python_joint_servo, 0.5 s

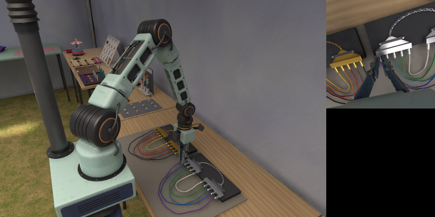R joints -30 50 -11 114 28 19 -4, 429 153 45, -1 1 -100, 1 -100 -1, 13. Torso joints 447. Base. Camera -49 -586 791, 40 79 -47, 89 -46 -1
arm.servo_j([-0.522, 0.871, -0.189, 1.988, 0.483, 0.333, -0.068])
arm.gripper.move(0.013)
torso.move(0.447)
base.move(0.000, 0.000, 0.000)

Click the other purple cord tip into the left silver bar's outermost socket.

arm.servo_j([-0.644, 0.631, -0.319, 2.077, 0.394, 0.504, 0.024])
arm.gripper.move(0.060)
